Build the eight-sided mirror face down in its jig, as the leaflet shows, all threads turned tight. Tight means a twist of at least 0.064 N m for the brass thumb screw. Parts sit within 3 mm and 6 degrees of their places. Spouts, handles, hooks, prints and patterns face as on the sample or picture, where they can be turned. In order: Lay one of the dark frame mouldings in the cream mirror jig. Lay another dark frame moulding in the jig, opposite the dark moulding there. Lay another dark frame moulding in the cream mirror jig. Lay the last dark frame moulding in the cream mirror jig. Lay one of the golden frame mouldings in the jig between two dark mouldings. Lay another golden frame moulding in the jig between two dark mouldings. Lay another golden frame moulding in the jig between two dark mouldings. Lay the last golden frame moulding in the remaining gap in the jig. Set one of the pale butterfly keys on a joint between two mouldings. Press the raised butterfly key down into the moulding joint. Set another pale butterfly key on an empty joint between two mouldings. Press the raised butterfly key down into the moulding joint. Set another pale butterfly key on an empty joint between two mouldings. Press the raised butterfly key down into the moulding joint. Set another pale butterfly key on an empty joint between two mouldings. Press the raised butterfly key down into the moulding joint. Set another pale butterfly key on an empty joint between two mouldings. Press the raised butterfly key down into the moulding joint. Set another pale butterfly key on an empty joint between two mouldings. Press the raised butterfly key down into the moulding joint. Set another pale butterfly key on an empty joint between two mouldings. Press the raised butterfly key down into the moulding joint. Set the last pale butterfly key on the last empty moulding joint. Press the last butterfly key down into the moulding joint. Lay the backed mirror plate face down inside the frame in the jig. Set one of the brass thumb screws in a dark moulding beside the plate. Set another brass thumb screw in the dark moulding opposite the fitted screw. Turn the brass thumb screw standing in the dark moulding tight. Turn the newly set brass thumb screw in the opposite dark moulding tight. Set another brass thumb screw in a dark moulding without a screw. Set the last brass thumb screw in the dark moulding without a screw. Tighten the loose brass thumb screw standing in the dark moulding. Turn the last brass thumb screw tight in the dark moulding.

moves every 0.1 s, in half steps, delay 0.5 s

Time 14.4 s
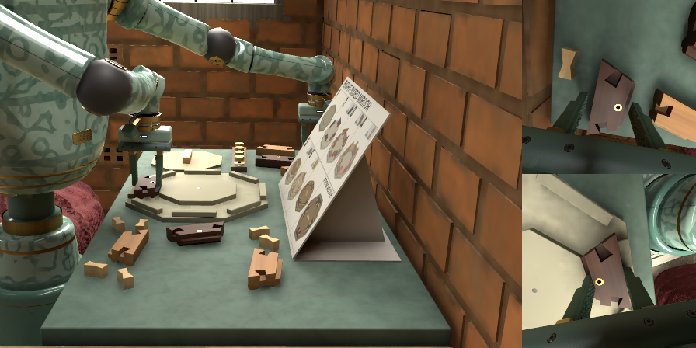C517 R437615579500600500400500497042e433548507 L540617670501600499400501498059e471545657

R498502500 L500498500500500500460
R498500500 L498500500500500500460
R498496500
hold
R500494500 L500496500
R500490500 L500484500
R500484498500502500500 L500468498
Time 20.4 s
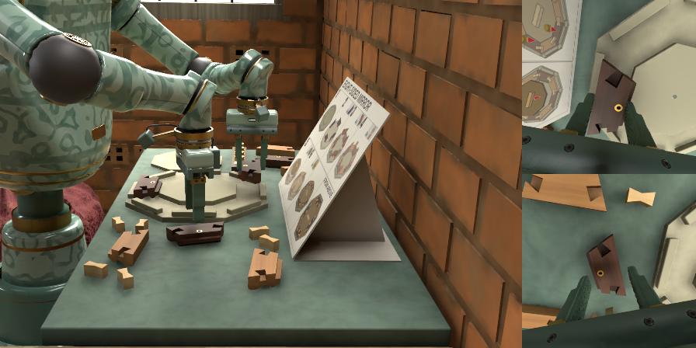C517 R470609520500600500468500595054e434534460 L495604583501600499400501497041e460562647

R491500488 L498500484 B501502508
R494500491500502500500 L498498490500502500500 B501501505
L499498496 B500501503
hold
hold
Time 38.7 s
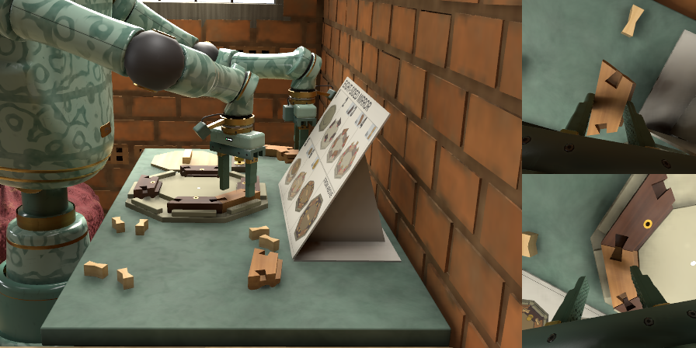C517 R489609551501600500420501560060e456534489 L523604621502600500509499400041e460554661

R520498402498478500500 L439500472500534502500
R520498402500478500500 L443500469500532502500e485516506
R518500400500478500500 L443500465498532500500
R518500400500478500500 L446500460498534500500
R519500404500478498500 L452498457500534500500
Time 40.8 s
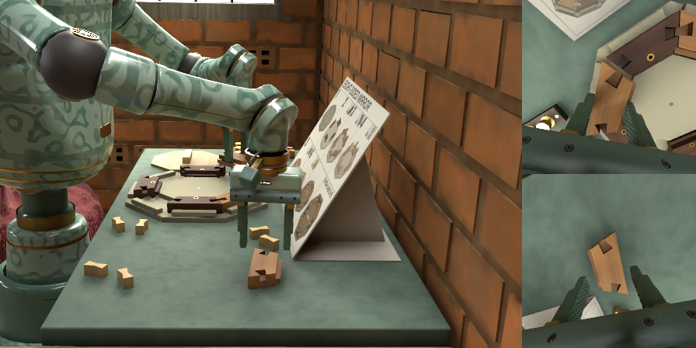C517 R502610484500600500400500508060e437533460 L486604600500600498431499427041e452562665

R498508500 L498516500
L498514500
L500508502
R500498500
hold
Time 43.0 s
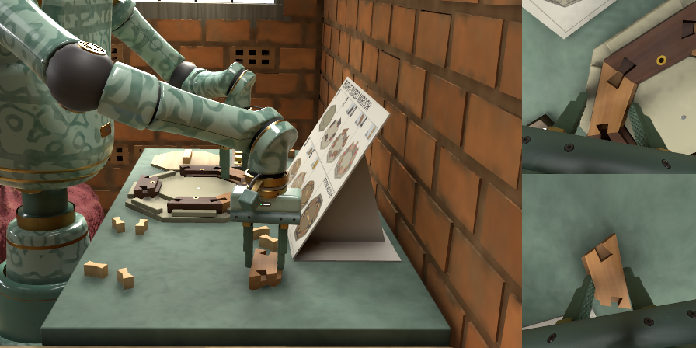C517 R502618484500600500400500508042e437537462 L485613600501600499432500427059e448567663

R482450519500486500500 L507480519500492500500
R470458537500480502500 L513484534500488500500
R460470554500476502500 L517488551500488500500
R448484569500474500500 L523492564500486500500
R439490578500474500500 L525494574500486500500e482488544
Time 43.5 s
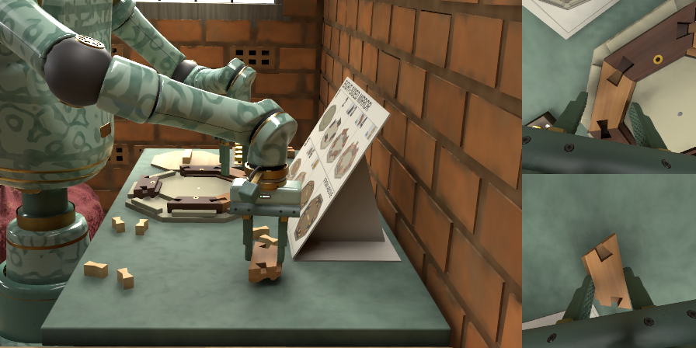C517 R501612485500600500400500507042e437533460 L486610600501600499432500426059e449565664

R436496580500474502500 L526498578500486500500e480490542
R435498585500474502500 L529500581500486500500e479486540
R433500585500474502500 L531498581500484500500e481484538
R433498585500474500500 L529498581500484500500
R435500585500474500500 L527500582502486500500
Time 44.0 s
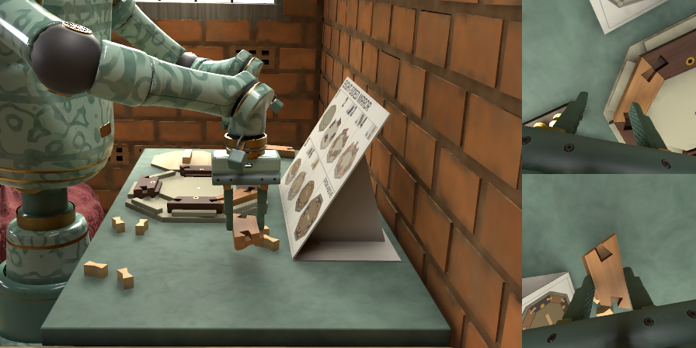C517 R490605500500600499401500485042e434530457 L491607614501600499441500419059e447561673

R435498585500474502500 L530498583502486500500
R435500585502474501500 L529498581500486500500
R433500585502474501500 L529498581500486500500
R433500583500474500500 L529498579501486498500
R437498582500474500500 L529498579501486498500
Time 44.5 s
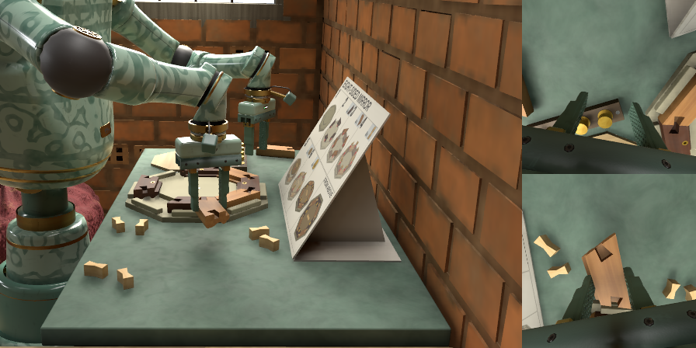C517 R473605522501600499408500462042e438532461 L499607636500600499453499412059e443557683

R440498579500474502500 L528500575500486500500
R444500572500474502500 L526498570500486500500e500496502
R455500557500476500500 L520498555502486500500
R467498541502480500500 L512500540502488500500
R481498521 L507498521
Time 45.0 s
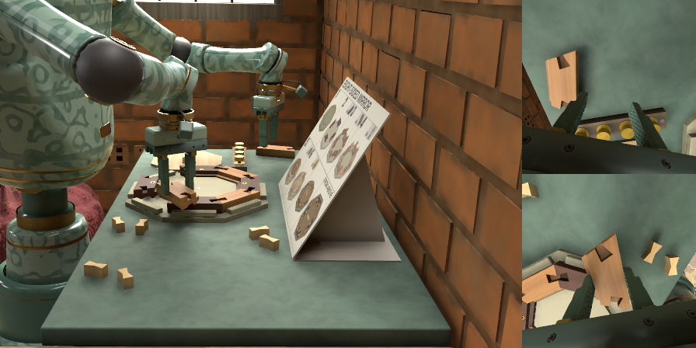C517 R456605545500600499419500441042e447537474 L507607657501600499465499406059e440553688

hold
R500498500500500500500 L500498500
hold
R500502500 L498502500
R500514502 L498516500
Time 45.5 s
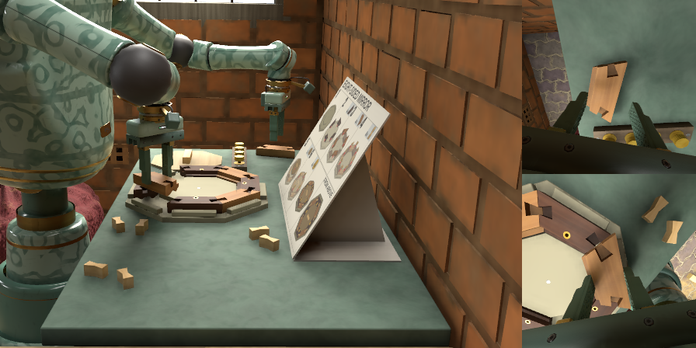C517 R445605558500600500432500427042e453539486 L512607670500600499475499403059e441551689

R500524502 L500530502
R500528502 L500536502
R501524504 L500534500
R501520504 L498526499
R500520502 L498516500
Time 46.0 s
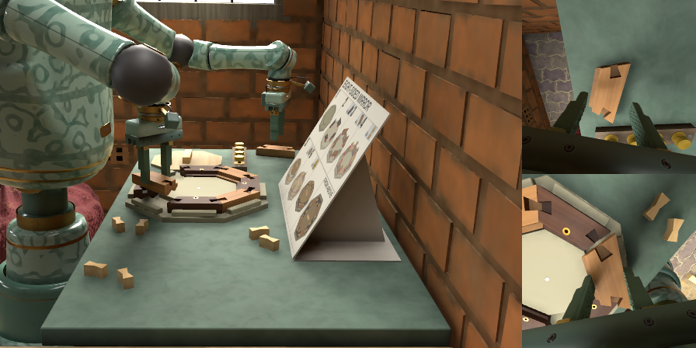C517 R446606558500600500432500427042e453540487 L512608670501600500474500403059e441552688

R500518498
R500514498
R498508499
hold
hold
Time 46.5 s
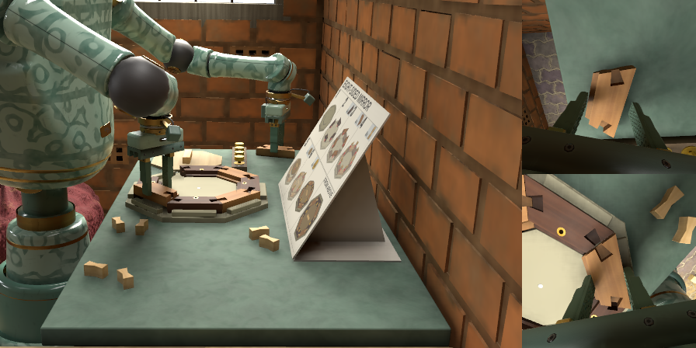C517 R446613559500600500432500427042e451545488 L512616670501600499475500403059e441555686

R498500500500500500512 L500500498500498498460
R498498500 L500500498500500498460
L498498500500500500460
R500496500 L498498500500500500490
R500496500 L500498500500500500490
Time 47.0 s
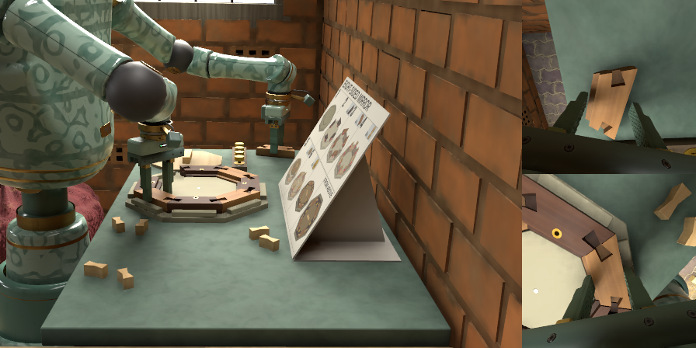C517 R446615559500600500432500427042e451546487 L512616670501600500475500403059e441555686

R500494500 L500496500500500500490
R500490498 L500484500
R500486498 L500468498500502500500
R499484496500504500500 L492456492500510500500
R499482494500510500500 L480452480500518500500
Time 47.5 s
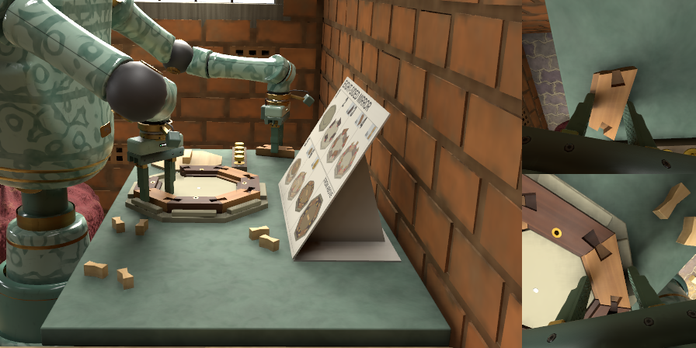C517 R446614559500600500432500427054e451546487 L512616670501600499475500403041e440555686

R497484488500516500500 L466458463500526500500
R497490482500520500500 L452470448500532502500
R496494476498520500500 L438482435500536502500
R497496474498520500500 L429492425499538502500
R497498474500522500500 L423496419499536502500
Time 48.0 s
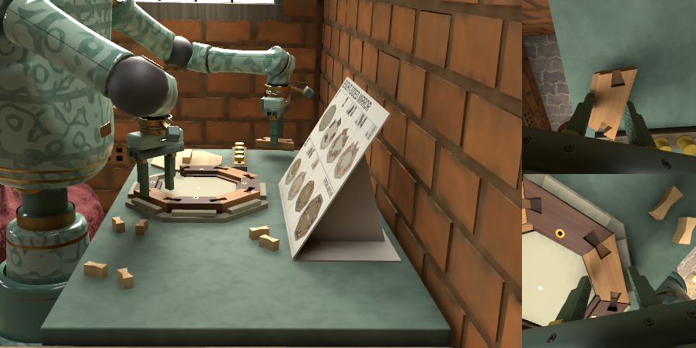C517 R446611558500600500429500429054e452543487 L510608669502600500468500405041e439552690

R497500472500522500500 L420500415498536500500
R495500472500520500500 L420500415498536500500e488518495
R497498472500520500500 L418500416499538502500
R497498472500522500500 L420500415500538502500
R497500472500522500500 L420500415500536500500
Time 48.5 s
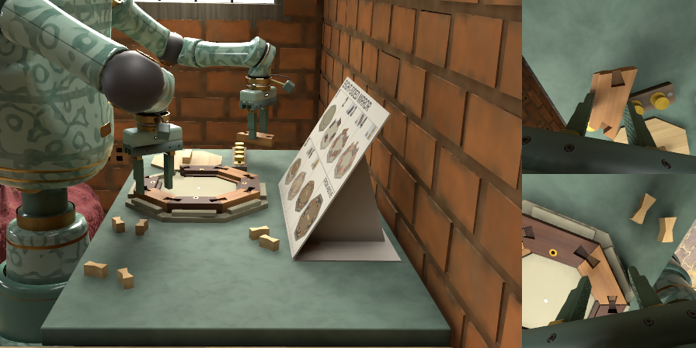C517 R445609552500600500417500444054e450541481 L494604652501600500441501420041e434551694

R497500472500520500500 L420500415500536500500
R497500472500520500500 L420500415500536502500
R497500472500522500500 L421500417500536502500e519536452
R497500472500522500500 L423498419499536502500e519538446
R497500472500520500500 L426498422498538500500
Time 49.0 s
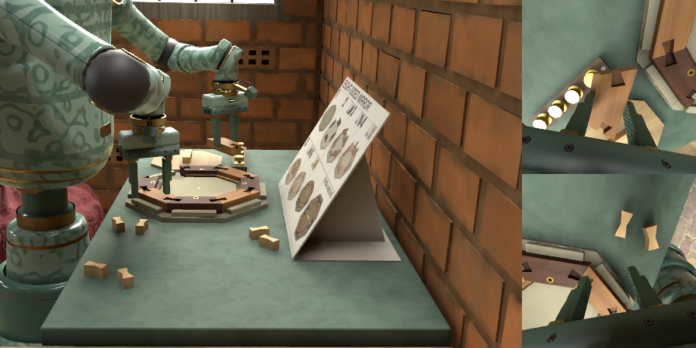C517 R445609545500600500408500461054e446540473 L473604630502600500417501444041e433556691

R497500472500520500500 L432498429500536500500
R497500474498520500500 L446498442500532500500
R497500474498520500500 L460500459500532502500
R497500474500522500500 L478500479499560502500e498516478
R496502476500522500500 L492500494500594502500e500502494
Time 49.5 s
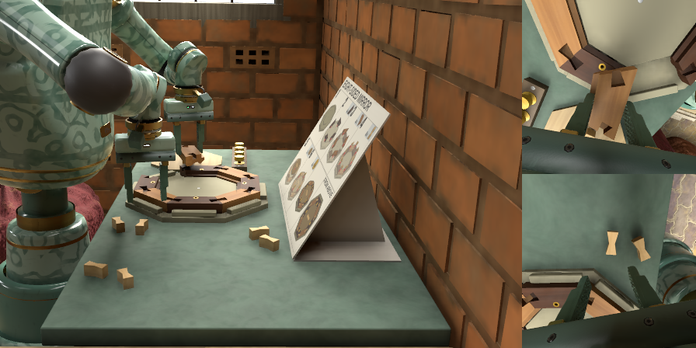C517 R444609537500600500402500479054e441539466 L453604608501600499403501474041e438565678

R497502482500518500500 L498498499500610500500e502496501
R498500486500514500500 L500498500500604500500
R500500492500508500500 L500500500500566500500
L500500500500526500500
hold
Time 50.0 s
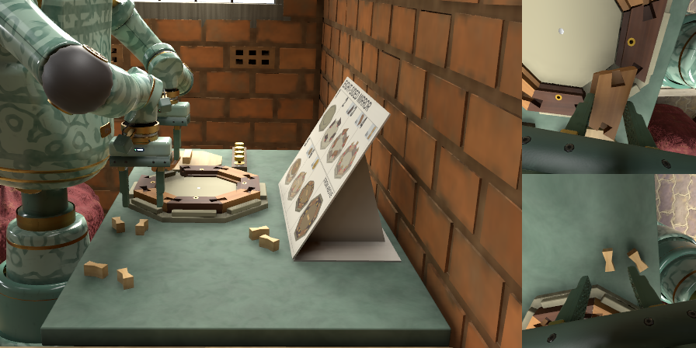C517 R443610530500600500400500499054e435537460 L444604599500600499403501525041e442568669

hold
R499514502500502500477 L499512502
R499530502 L499526502
R500536502 L500530502e468524502
R500532500 L502526500
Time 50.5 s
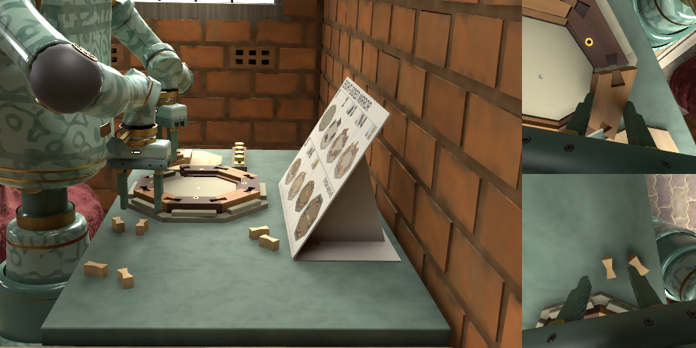C517 R443610528500600500400500505054e433537459 L444604599501600499427501569041e442568669

R500524500 L503522497
R500516500 L501520498
L500516500
R498502500 L499514502
L497510503
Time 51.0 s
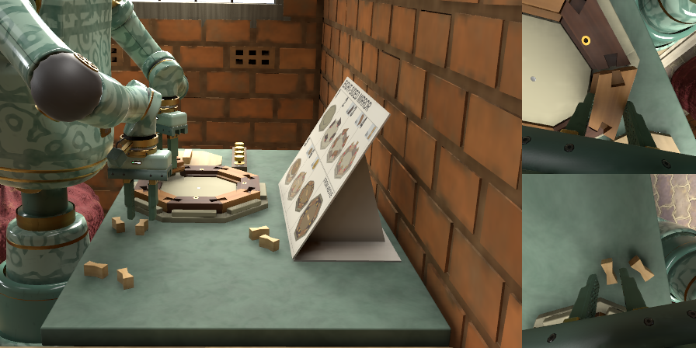C517 R443617529500600500400500506031e433541460 L444609599500600499427501568041e436572670

hold
hold
R498498500500500500469 L497502503500500502512
L497500503
L497498503
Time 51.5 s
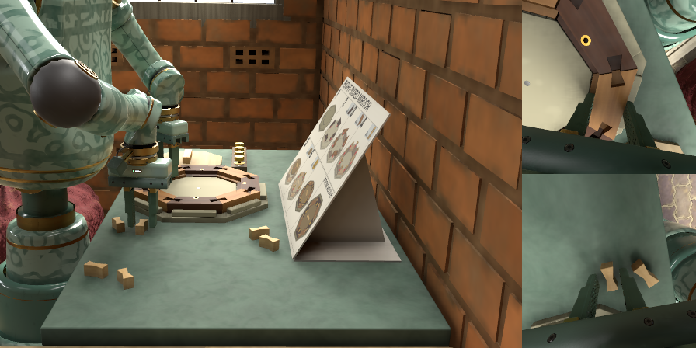C517 R443619529500600500400500506031e432542460 L445613599501600499427502568041e433574670

hold
L500496500
R500498500 L500496500
R500484500 L500490500
R500468500 L500486500
R502456501500506500500 L510482506500492498500
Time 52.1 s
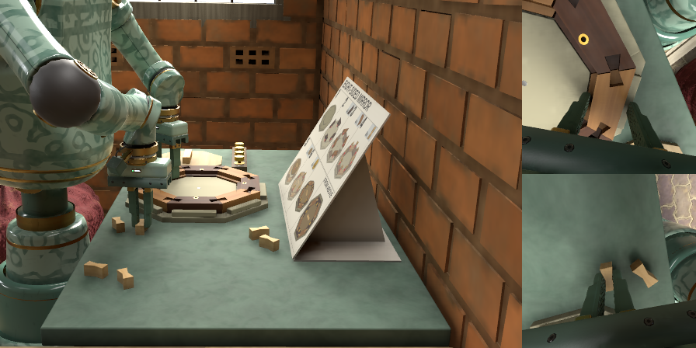C517 R443619529500600500400500506013e432542460 L444613599501600499427501568053e433574670

R507454504500512500500 L519482510501476496500
R513460509500518500500 L516488506499440496500e505494503
R518470512498522500500 L507496502498406499500e498500500
R522480515498524500500 L500500500498390500500
R527490518500524500500 L505500503498392499500e502498501
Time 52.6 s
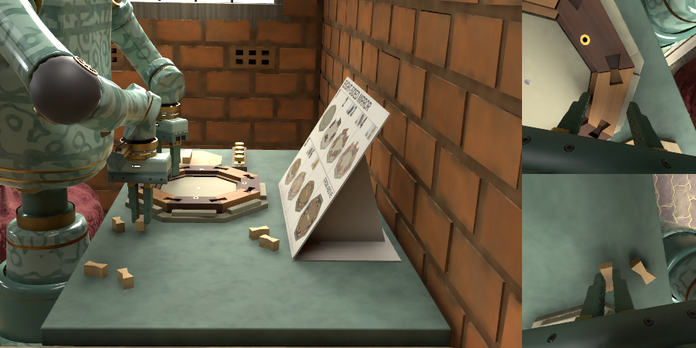C517 R443614529500600500400500507013e433539459 L445611599501600499427501568053e435572670

R528496520502524500500 L530496513497416497500
R528498522500522500500 L558492526499444494500
R530500521500522500500 L582492537498460492500
R530500519500524500500 L595496540498462490500e499486521
R528498520502524500500 L603498540498462490500e501490512
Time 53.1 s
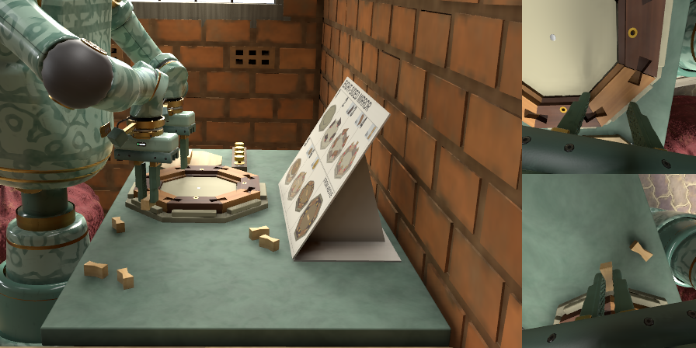C517 R448606532500600499403500525013e438535462 L447609600503600499400503504053e437571671

R528498520500524498500 L607500539498462490500e508490506
R530500519500524500500 L611500538496464491500e513490501
R530500519500524500500 L610500536496464491500e516494492
R530500519500522500500 L609498532496462491500
R528498520500522498500 L610498527495462489500
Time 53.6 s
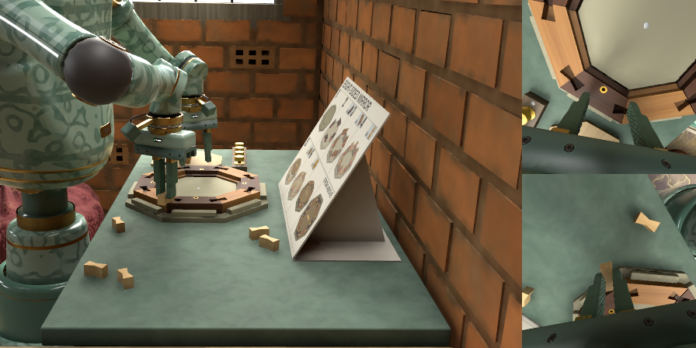C517 R456606537500600499411500545013e443535468 L466608608509600499410508456053e438567676

R528498520501524498500 L614498524493462489500
R528498520502524500500 L613498523493464489500
R530500519500524500500 L612498519493464489500
R530500519500524500500 L613498514493462487500
R528500520500524500500 L613500512491462488500
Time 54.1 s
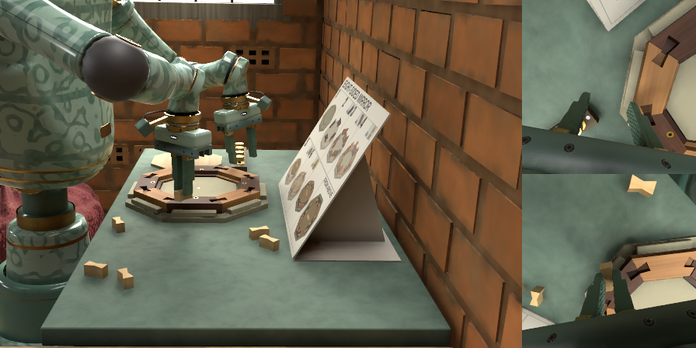C517 R463606542499600499423500563013e448535474 L496608617516599499432511428053e443565673

R528498520500524500500 L614498510491464490500
R528498520500524500500 L609498507491464490500
R525498516502522500500 L598498504491464488500
R520500513501520498500e504506515 L579500502491468488500
R513498511500516498500e503506512 L558500500492474492500
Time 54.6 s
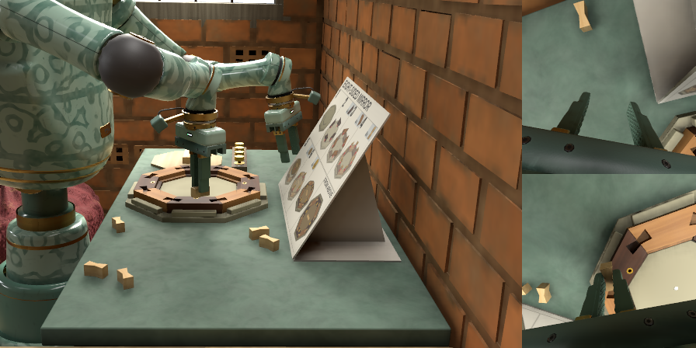C517 R471606547500600500439500579013e452535480 L526608622524597499461509408053e454562662

R506498507500510500500 L531498498497486495500
R500500502500504500500 L512498497499496496500
hold
hold
L498500500
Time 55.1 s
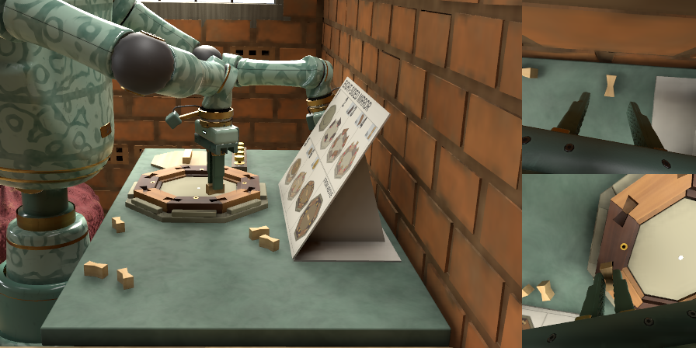C517 R478606552500600500456500590013e454535485 L551608624531595499492502400053e465552647

hold
R500500498
L498500499
hold
L498500500
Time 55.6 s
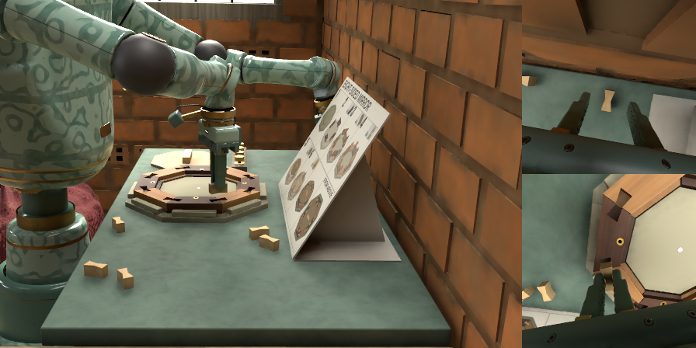C517 R478606552500600500458500591013e454535485 L554608624533594499496501400053e466551646

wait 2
R500510500
R500520500
R498520500
R498514500
R500512500
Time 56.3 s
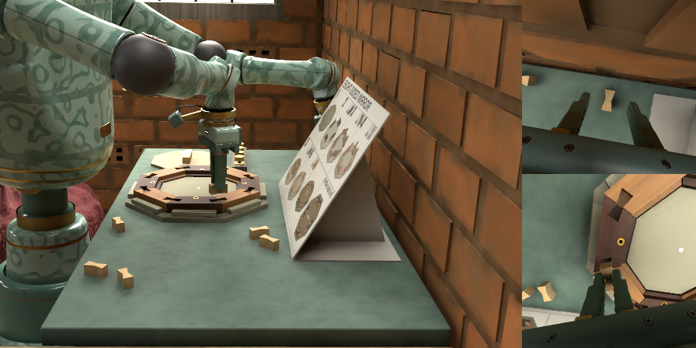C517 R478606552500600500458500591013e454535485 L553608624533594499496501400053e466552646

R500510500
R498508499
hold
hold
hold
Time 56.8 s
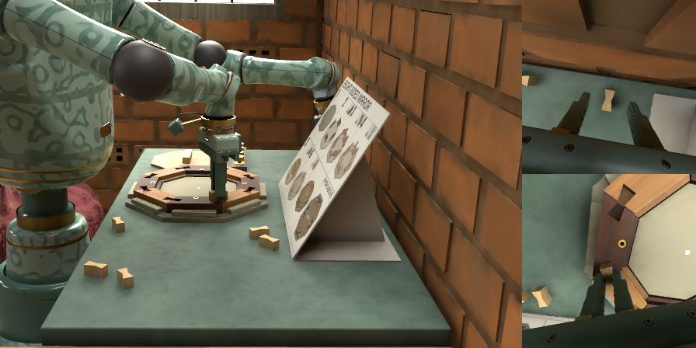C517 R479610552500600500458500591013e454538486 L553608624533594499496501400053e466552646

R500504500500500500510
R500502500
hold
R498494500
R498484500
R499478496
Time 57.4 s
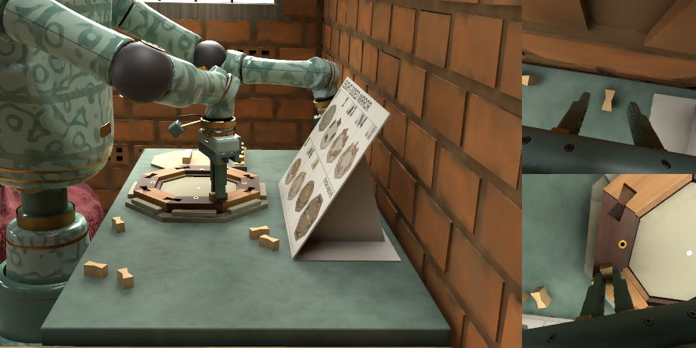C517 R478611552501600500458500591013e454538486 L553608624533594499496501400053e466552646

R504482484
R510492475
R510504481
R502514493
R500520500
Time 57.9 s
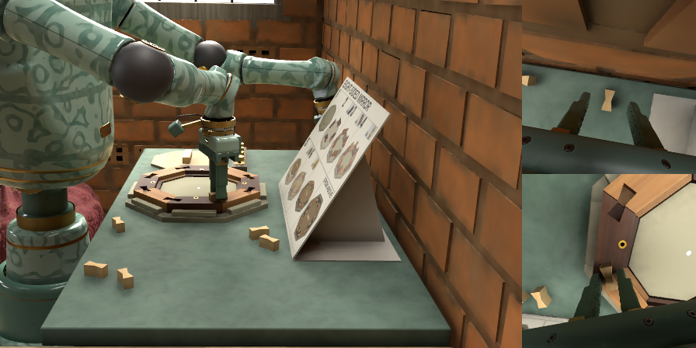C517 R478609552501600500458500591023e454537485 L553608624533594499496501400053e466552646

R498526500
R498530499
R498528499
R498528499
R498526499
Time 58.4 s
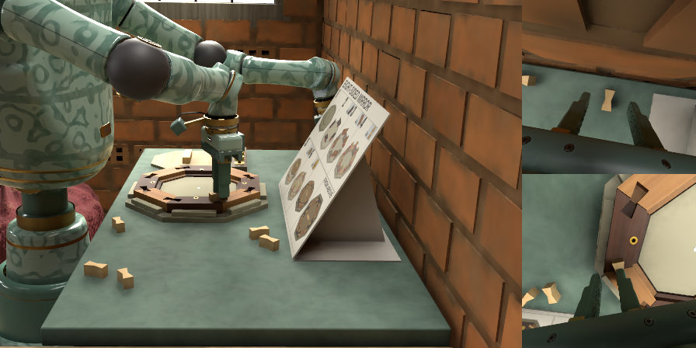C517 R480609548501600500458500591022e453537483 L553608624533594499496501400053e466551646

R498514499
R498504499
R498502499
hold
hold
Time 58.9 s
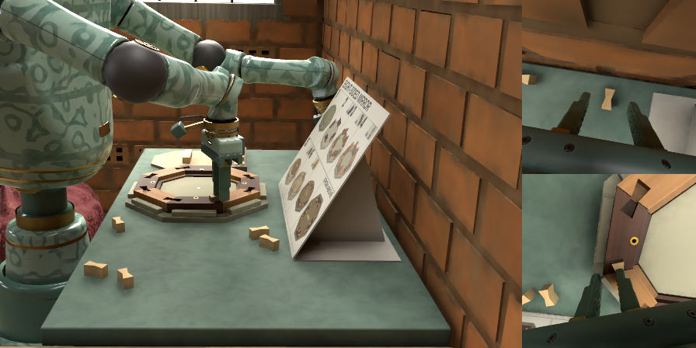C517 R480610549500600501458499591022e452538483 L553608624533594499496501400053e466551646

hold
R498496499498500500508
R500488498
R508486490
R517486477500502500500
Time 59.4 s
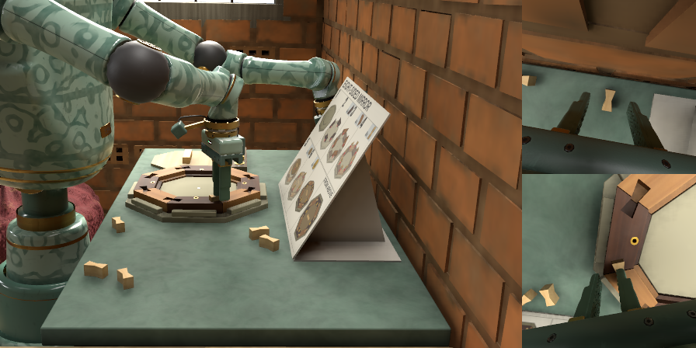C517 R480610548500600500458500591023e453538483 L553608624533594499496501400053e466552646

R534490456
R550494438500502500500
R561500424500502500500
R564506420500502500500
R554512430500502500500
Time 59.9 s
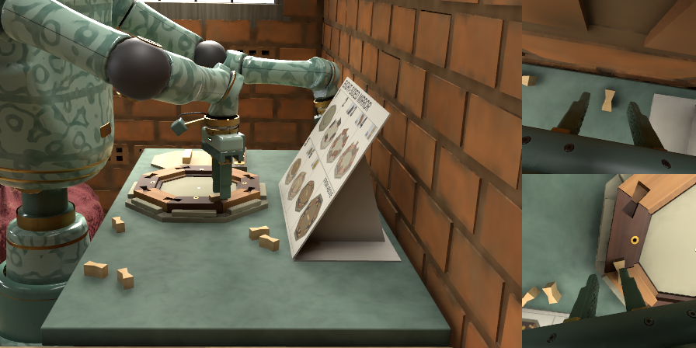C517 R481608547500600499458501591031e452536482 L553608624533594499496501400053e466552646

R540514448500502500500
R522510474
hold
hold
R498498500
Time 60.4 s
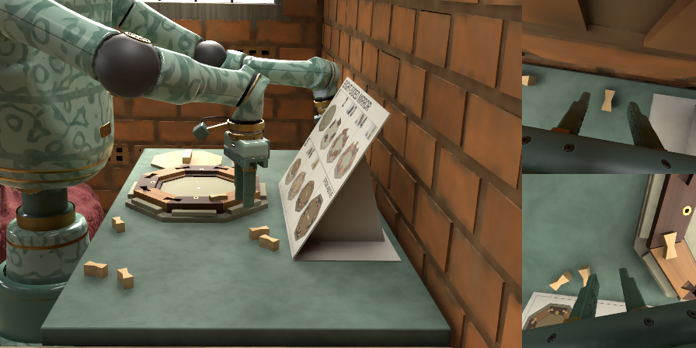C517 R496608529499600500460500592031e449535476 L553608624533594499496501400053e466552646

hold
hold
R500514500500502498500
R500530500500504498500
R498536500
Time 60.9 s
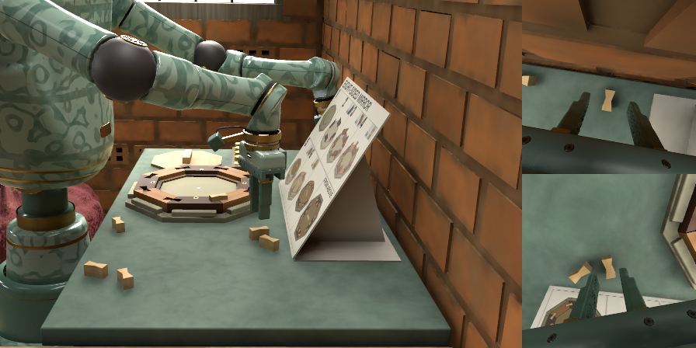C517 R500610524499600500461500592031e449536475 L553608624533594499496501400053e466552646

R500532500
R500524500
R500516500
hold
R498502500
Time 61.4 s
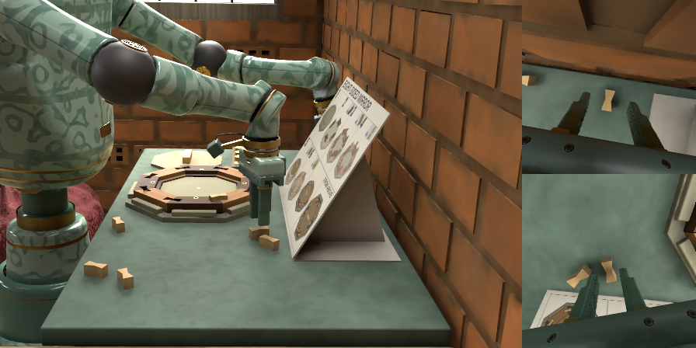C517 R500615524500600499462501593031e449538477 L553608624533594499496501400053e466552646

hold
hold
R498498500500500500469
hold
hold
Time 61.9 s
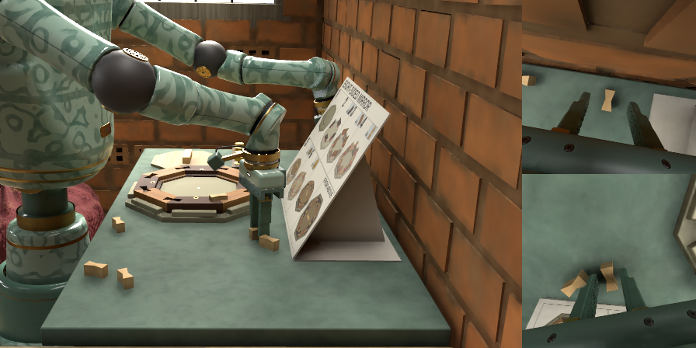C517 R500619524500600499462501593031e448541478 L553608624533594499496501400053e466552646

hold
R500492500
R500476500
R499462504500496500500
R497452511500488500500
R494454526500478500500
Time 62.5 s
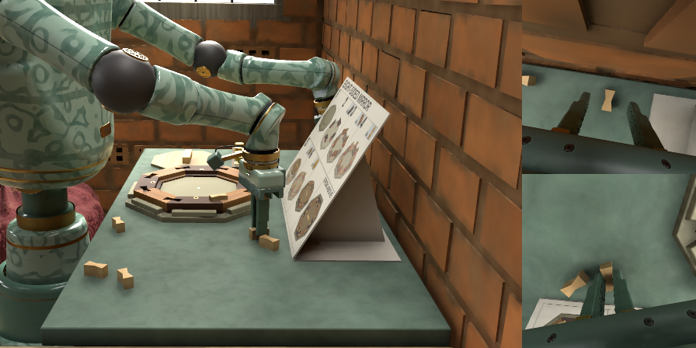C517 R500619524500600499462501593013e448541478 L553608624533594499496501400053e466552646

R493464543500470500500
R493476560500466502500
R491486570500464500500
R491492577500464500500
R490498581500464500500
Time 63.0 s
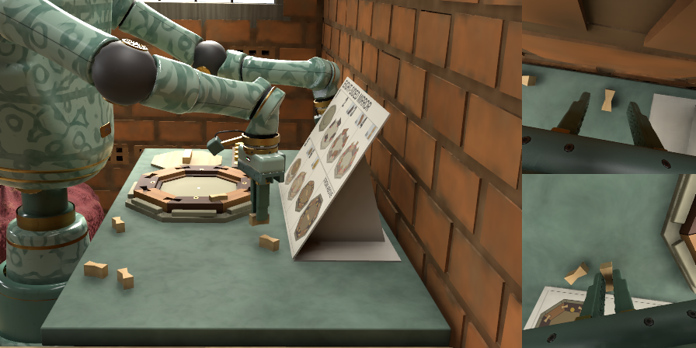C517 R499610527501600500455501589013e449536476 L553608624533594499496501400053e466552646

R490500583500464500500
R488500584500464500500
R489498579502464500500
R490498575502464500500
R491498562500468498500
